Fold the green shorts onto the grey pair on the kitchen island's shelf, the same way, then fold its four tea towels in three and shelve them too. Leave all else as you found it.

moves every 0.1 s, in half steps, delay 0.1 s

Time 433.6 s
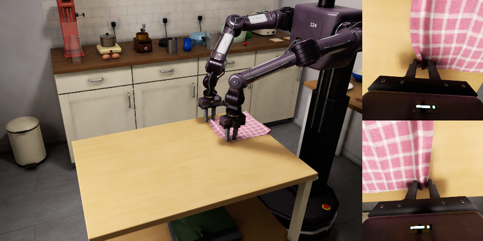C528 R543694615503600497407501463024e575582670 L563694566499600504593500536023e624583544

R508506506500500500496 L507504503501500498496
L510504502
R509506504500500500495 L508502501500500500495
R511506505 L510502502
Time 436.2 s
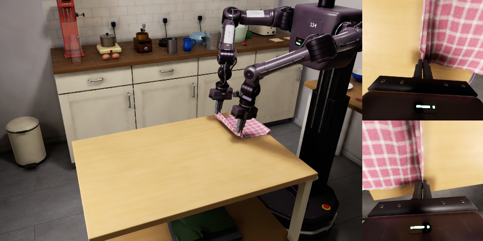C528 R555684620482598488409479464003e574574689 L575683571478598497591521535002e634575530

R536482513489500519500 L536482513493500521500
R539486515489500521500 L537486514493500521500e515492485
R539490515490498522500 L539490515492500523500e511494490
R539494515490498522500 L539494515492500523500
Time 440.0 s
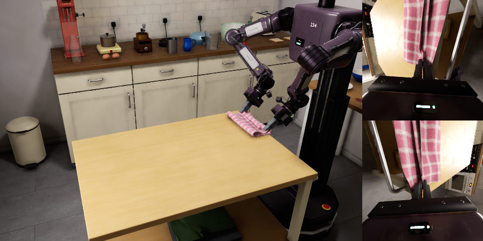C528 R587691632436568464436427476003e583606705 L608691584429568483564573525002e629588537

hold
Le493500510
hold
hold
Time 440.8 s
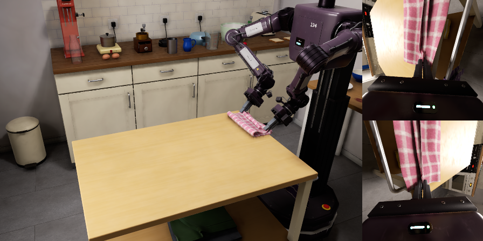C528 R587691633437568464436427474003e583607707 L608691584428568483564573524002e628587539

R502486501500500500527e506500516 L502484501500500500528
R503484499e508502517 L503484499
R504486500e509502515 L503486499
R506490501e508504512 L504490502
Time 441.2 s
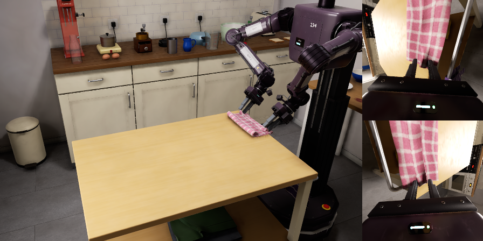C528 R587688633437569464436428474030e585607710 L608688584429568483564573525030e630586536

R506492501e508506512 L506492502
R508492501e509508510 L506492502
R510488502499500502500e509510508 L507490503
R517484505498500506500e512526498 L515486505498500504500
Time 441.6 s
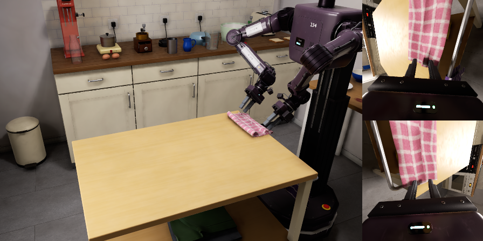C528 R588686633437568464436427474030e587609712 L609686585429568483564573525030e631587534

R526484505497500507503e521544496 L523484508497500507500
R531488503496500505500e555560533 L526488509497500507500
R525490507497500507500e583562565 L525492509497500507500
R521494516499500508503e581548559 L524492510498500506506
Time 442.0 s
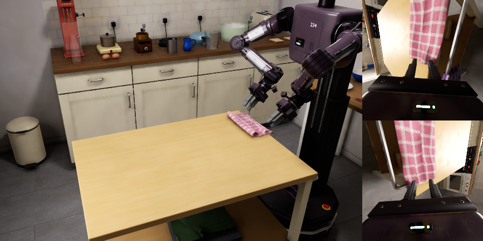C528 R594684635433564462440424476036e598621718 L614683587425563482560577523030e633592533

R527496514497500507500e578538547 L529494513498500506500e505528504
R534496513496500509504e584536543 L535498511497500507510e508542508
R536500513499500508500e577528534 L536502513499500508500e506544511
R532502512499500506500e556518522 L532502512499500506500
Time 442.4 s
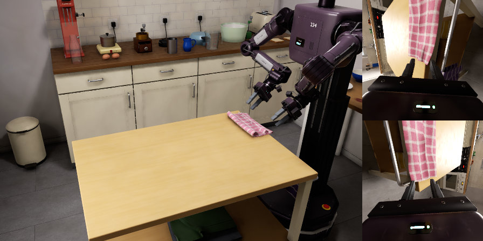C528 R600683637430560461444421477040e615628728 L620683589422560481556580522040e634600535

R523502508498500504500e532510512 L521502507498500504500
Re513504506
hold
hold
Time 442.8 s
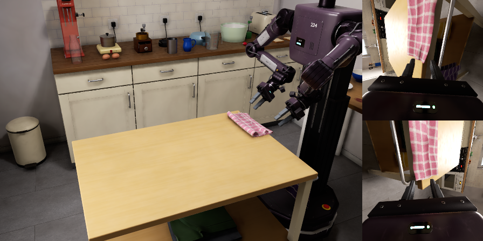C528 R602684639429559461445420478040e620630730 L623683590421559480555581521040e635603536

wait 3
R503500499
hold
hold
R501498498
R497498497500498496500 L498498499502500494500
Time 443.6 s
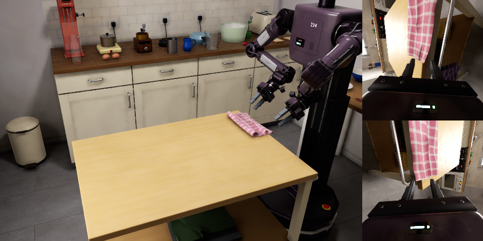C528 R602684638429559461445420478040e620630729 L623684590421559480555581521040e635603536

R492496494498496488500e488474519 L493496497506500487500
R484492491499494482500 L487492494511502481500
R480490487499492478503 L485490495513502475503
R478488486498492475500 L483488495514502473500
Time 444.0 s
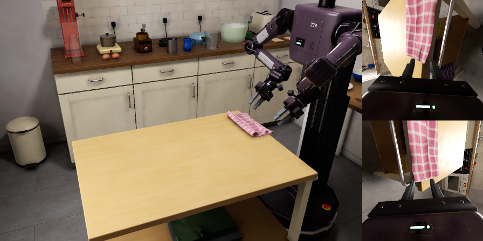C528 R599683636437566458438425476040e615622734 L620682589429568485564573525040e638594529

R481488488498492475504 L485488495514502473500e539464451
R484488491500492476500 L486486496513502475500e541478457
R486490492501492478500 L486488496512502477500e539482465
R486490492499492478500 L486490496512502477500e532480472
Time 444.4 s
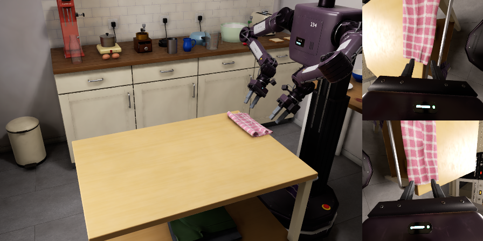C528 R594680633454576454426438472044e609606741 L616680588445584494579554531043e647589519

R484492491500492476500 L485492495513502475500
R484496491502492475500 L485492495513502475500
R486498492506494472500 L486494496511502474500
R492500494510498472503e459504465 L490498498511500474503
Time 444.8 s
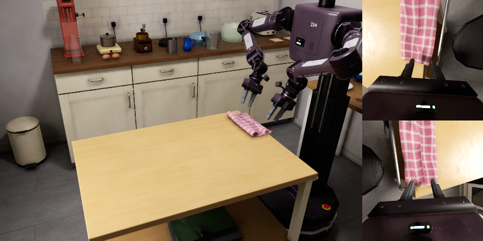C528 R590679631469582453419451468044e605602740 L613678587460592502587537534043e651584516

R494502498516500474500 L494500498509500474500
R496502498520498474500 L494500498507500475500
R499500497520500474500 L496500500507500475500
R499500497518500473500 L496502498509500475500
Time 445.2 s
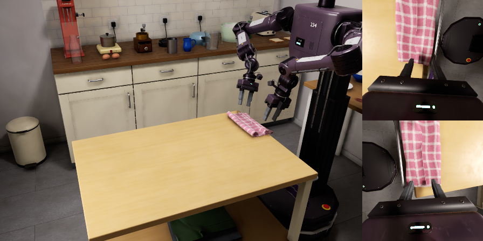C528 R589680631486592463412472463047e596604730 L611679587479597509592517536046e649582517

R501502498518500473500 L496502498509500475500
R502502496520500474500 L496502500507500475500
R500502496520500474500e459494439 L494502499506500476500
R499502497520500474500e458482440 L494502498506500476503
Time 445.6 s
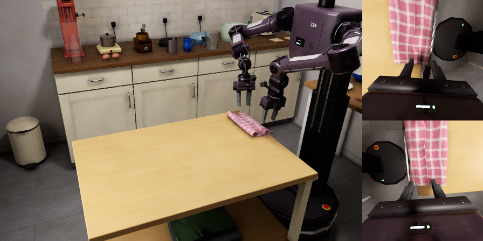C528 R588680630505597476408496461047e588605718 L609679587498599514593497536046e646582519

R501500498519500476500e463480440 L496502500509500475500
R503500499519498476503e468480443 L496502500509500475500
R500500500517500475500e471478442 L496502498507500475500
R500500500517500475500e474478440 L498502499507500475500
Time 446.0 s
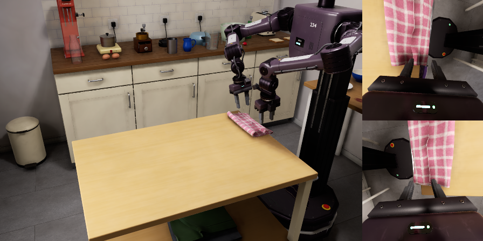C528 R588681630524597491410519462047e581600706 L608680586517596520591477535046e641583523

R503498499517500475500e475474437 L500502500509500475500
R503500499519500476500e478470431 L498502499508500477500
R499504497516500479500e482472431 L494506499504500480500
R495508496511500485500e487478440 L492514499505500485500
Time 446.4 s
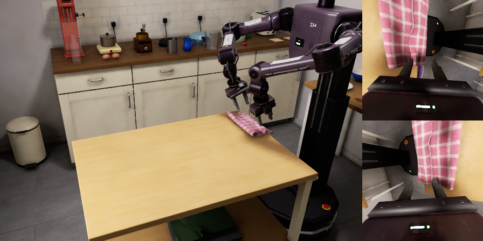C528 R588681630542590504415541466050e576594692 L607681586534590526585458533049e635584529

R497518497505500493500e495494461 L496522500
R500520500e497500477 L502524501
R504510502e498500488 L502512501
L502502501
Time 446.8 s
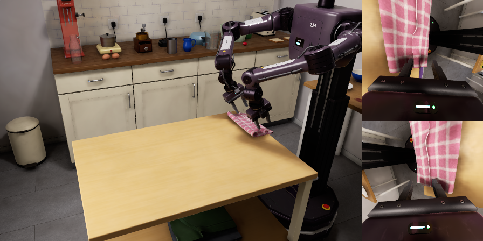C528 R587685629547588507418547468050e575593688 L605685586539588527582453533049e633587532

hold
R502500501
hold
hold
hold
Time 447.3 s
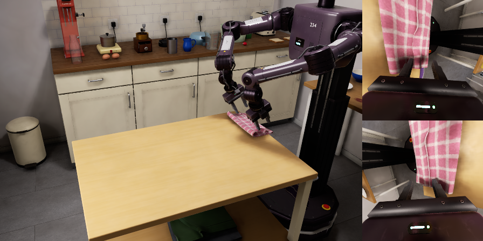C528 R587685629547588507418546468050e575593688 L605685586539588527582454533049e633587532

R502500501
hold
R502498501 L500500500
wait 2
R503502503 L504502500
R503508503e497496488 L506506501499502497500
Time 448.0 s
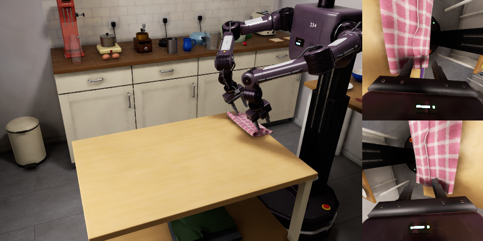C528 R587685629547588507418546468050e575593688 L605686586539588527582454533049e633587532

R508512506e498498490 L511510500
R512512507501500498500e499496493 L514512502
R519508511e497494497 L518510504
R522500510e498494504 L521502507
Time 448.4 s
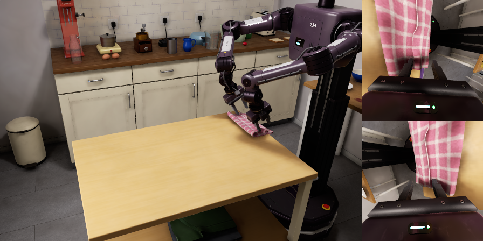C528 R589688631548587508418548468050e575592688 L608688586540588526582453532049e633589532

R523496508498500504500e500494511 L521494507499500502500
R523494508498500506500e499490513 L520492509498500506500
R522492510498500506500e498486514 L518490508499500506500
R522490510498500506500e498486514 L519490506499500506500
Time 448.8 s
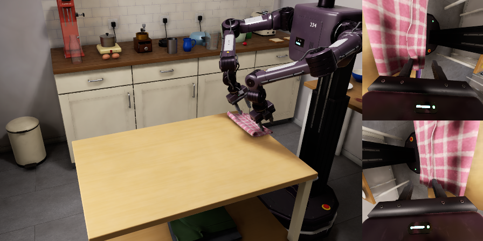C528 R593687632545589507417545467050e575589692 L611687588538589525583455533049e636588529

R521490507497500507500e499488513 L519490506497500507500
R520492509499500508500e500488511 L520490509497500507500
R522494510499500508500e501488513 L520492509497500507500
R523494508496500509500 L521494507497500507500
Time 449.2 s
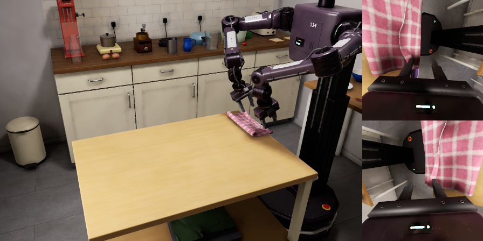C528 R598685634540592505414539466050e575586696 L616685590533592524586461533049e639587526

R522494510496500509500 L521494507496500509500
R520494509496500509500 L521494507496500509500
R521494507496500509500 L521494507496500509500e508494492
R521492507496500509500 L521494507496500509500e508492492
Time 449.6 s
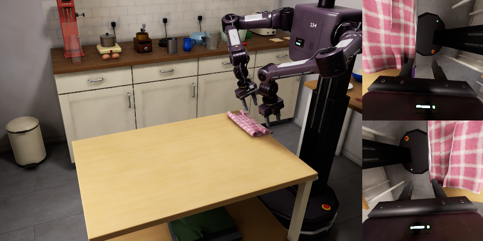C528 R602684636533594502412532465050e576586700 L620684591526594521588468535049e641586523

R520492509495500511500 L521492507495500511500e508494492
R518492508494500513500 L518492508496500514500e508492492
R515492505495500511500 L515492506497500512500e508494492
R514494504497500507500 L514494504497500507500
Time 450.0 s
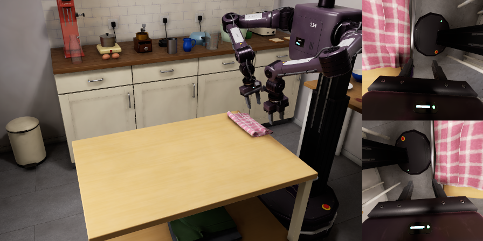C528 R606683637525597498409523464050e577585704 L624683593517597518591477536049e643585521

L507496503498500504500
R502498501
hold
hold
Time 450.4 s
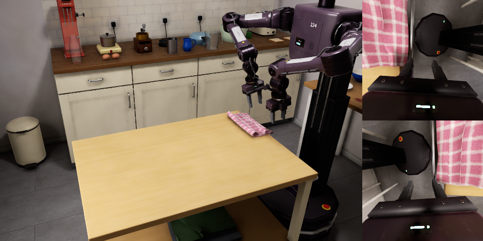C528 R607682638524597498409521464050e577585705 L624682593516597517591479536049e644585521

R496498498501500498500 L499498497501500498500
R491498496502500496500 L492498494502500494500
R481498494503500493500 L483498488503500493500
R475498491504500491500 L478498486504500491500
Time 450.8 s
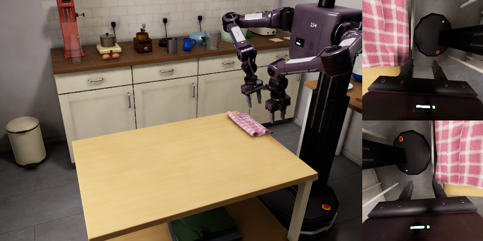C528 R605682637526597499410524465050e576585704 L623682592519597518590476535049e643585521

R474496491505500489500 L476496485505500489500
R474496491505498489500 L478496486505500489500
R474496491504500491500 L478496486504500491500
R474496491504500491500 L478496486504500491500
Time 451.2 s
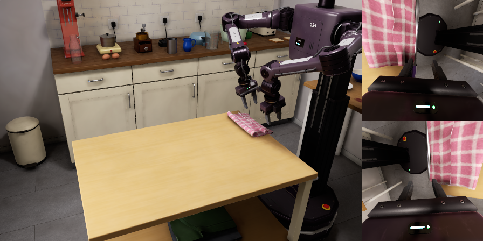C528 R598682635534594502412532465050e575584699 L617682589526594522588467534049e642584523

R474498491505500489500 L477498488504500491500
R474502489505500489500 L476502490504500491500
R474506491504500491500e493498460 L476506490503500488500
R475506491504500491500e493490456 L477506492502500490500
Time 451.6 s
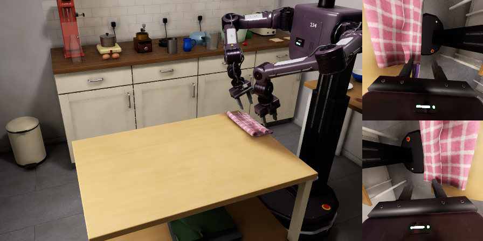C528 R591682632542591506415542467050e574584693 L611682585535590525585458533049e638585527

R476506490503500493500e494488454 L479508493504500491500
R480510491503500493500e499496458 L482512490503500493500
R489520495 L492520494502500496500
R500526500 L502526501
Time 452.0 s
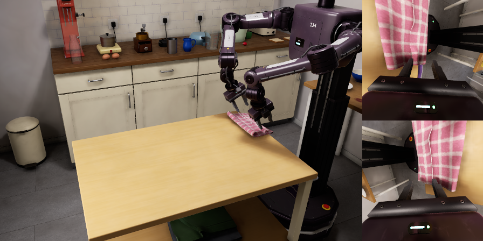C528 R587684630547588508418547468050e574584685 L606684584539588527582453532049e634586531

R515520506 L513522506
R524512510 L520512509
R524504510 L521504507
R520500509 L515500505
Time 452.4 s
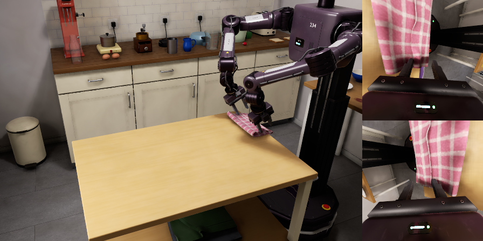C528 R590688632547588508418547468050e574586687 L609689585540588527582453532049e635589530

L509498504
R504500500
hold
hold
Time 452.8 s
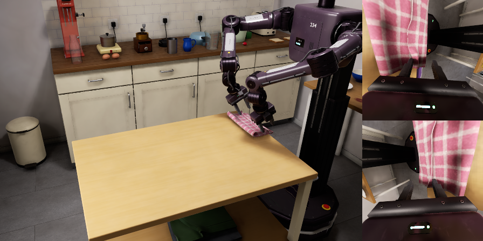C528 R591689632547588508418547468050e574586687 L611689586539588527582453532049e635589530

hold
hold
R497500501498500499490
R494502499498500499480 L503496499
R494504498 L503494499
